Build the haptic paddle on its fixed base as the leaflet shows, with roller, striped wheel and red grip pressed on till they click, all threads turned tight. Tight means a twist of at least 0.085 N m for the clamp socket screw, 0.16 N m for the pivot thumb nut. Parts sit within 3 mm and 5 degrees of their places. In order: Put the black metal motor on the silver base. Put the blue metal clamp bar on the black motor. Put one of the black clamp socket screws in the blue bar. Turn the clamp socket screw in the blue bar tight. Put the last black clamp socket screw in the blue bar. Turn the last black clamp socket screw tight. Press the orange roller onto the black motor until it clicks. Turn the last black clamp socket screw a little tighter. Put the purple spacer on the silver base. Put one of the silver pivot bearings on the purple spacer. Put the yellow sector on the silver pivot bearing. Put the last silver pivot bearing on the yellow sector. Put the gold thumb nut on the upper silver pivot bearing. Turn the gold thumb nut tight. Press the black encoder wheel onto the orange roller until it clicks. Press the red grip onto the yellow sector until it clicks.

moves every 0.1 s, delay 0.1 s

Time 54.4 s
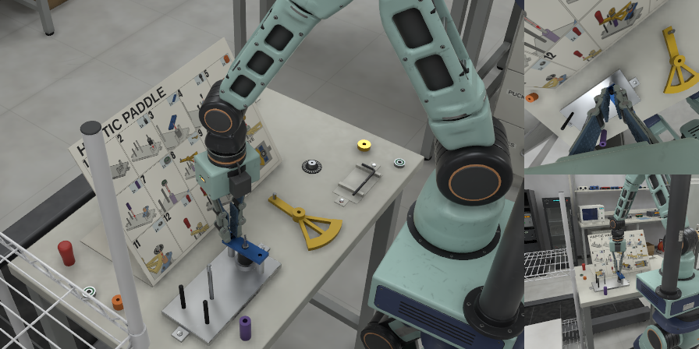C544 R489733453500600500583500556009e538591439

hold
hold
R500500500500513500500
R500500500500536500500
R500500500500552500500
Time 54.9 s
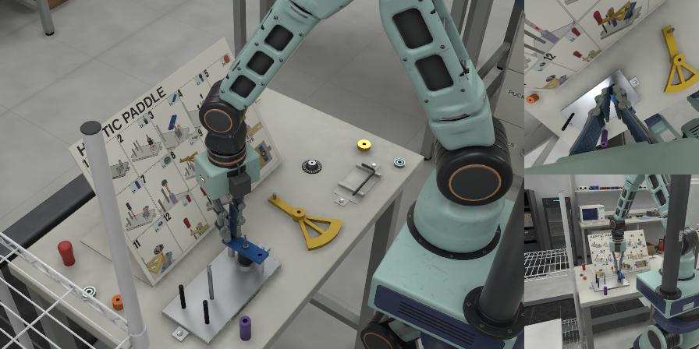C544 R489733453500600500587500549008e538591439

R500500500500557500500e497502483
R500500500500557500500
R500500500500557500500
R500499500500557500500
R500499500500558500500e496503482
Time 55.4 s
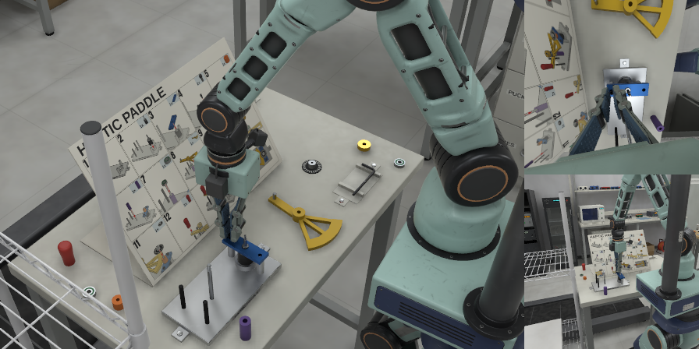C544 R489733453501600500586499450008e536592431

R500499500500558500500
R500499500500557500500
R500499500500557501500
R500499500500556500500e496505480
R499499501500557500500
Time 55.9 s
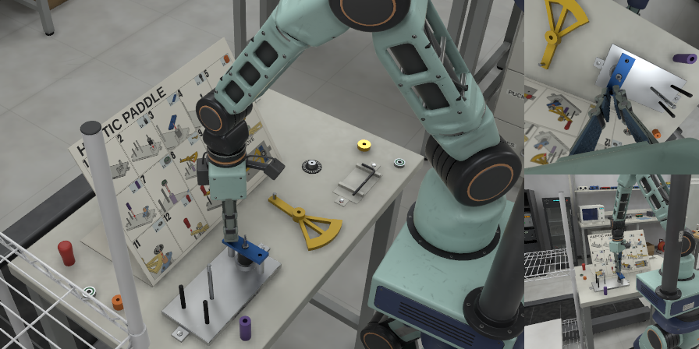C544 R489733453501600500494500400008e534594422

R500499501501558500500
R500499501501557500500
R500499501501557500500e495510477
R500499501501557500500
R500499501501557500500
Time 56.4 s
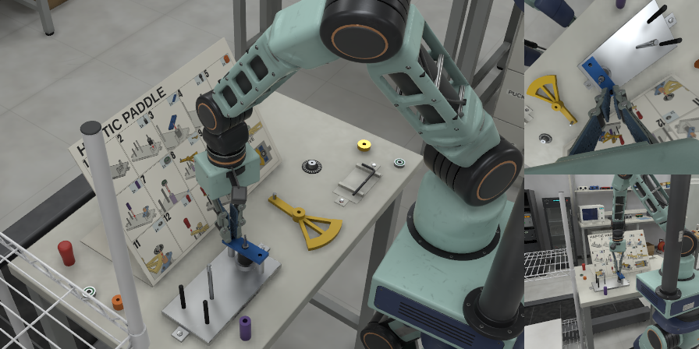C544 R489733452501600500409501459008e531598411

R500499501501557500500e494514475
R500499501501556500500
R501499501501558500500
R501499501501557500500e494518475
R501499501501557500500
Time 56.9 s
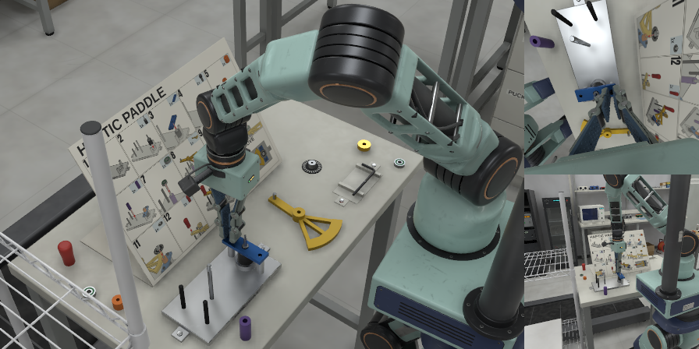C544 R488733452501600500421501562008e527606399

R501499501501558500500
R501499501500544500500e496516483
R501499501500522500500
hold
hold
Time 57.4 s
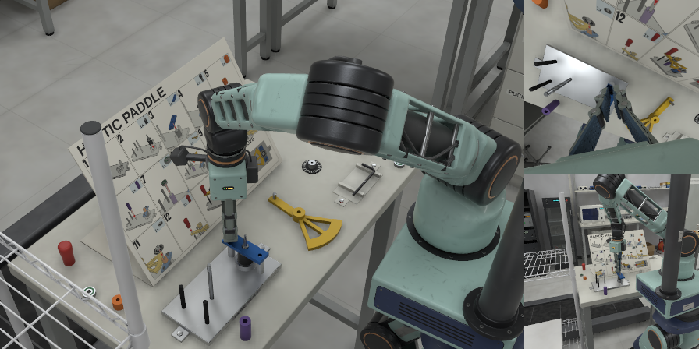C544 R488733453500600500494500600008e524614389

R501499501501499500510
R501499501501499500508
hold
hold
R500500499500496499500
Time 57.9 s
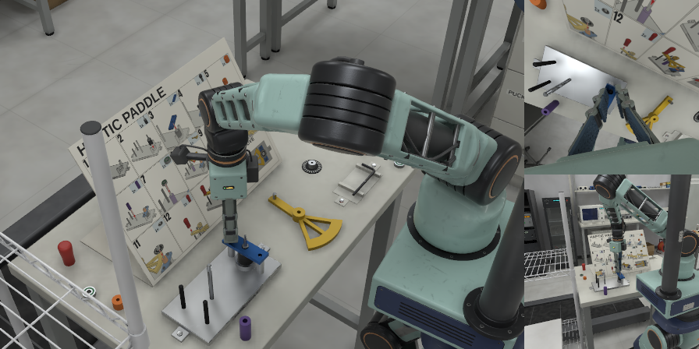C544 R489733453500600500494500600016e525614389

R500500499500476499500
R500500500500454500500
R501500500499445500500e505481521
R501500500500443500500
R500500500500443500500
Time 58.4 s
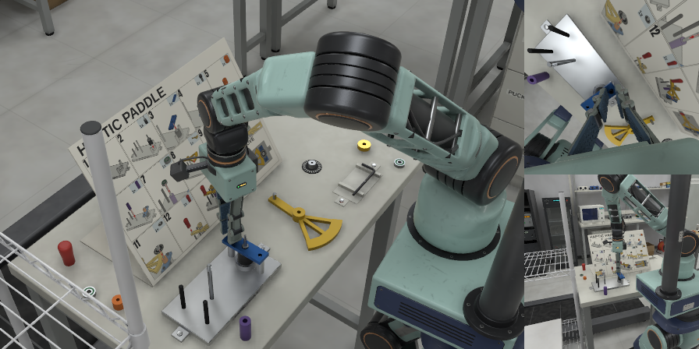C544 R489733453501600500440500580016e527608395

R500500500500443499500
R499500500500443499500e505487521
R500500500500443500500
R500499500500442500500e506488522
R500499500500443500500
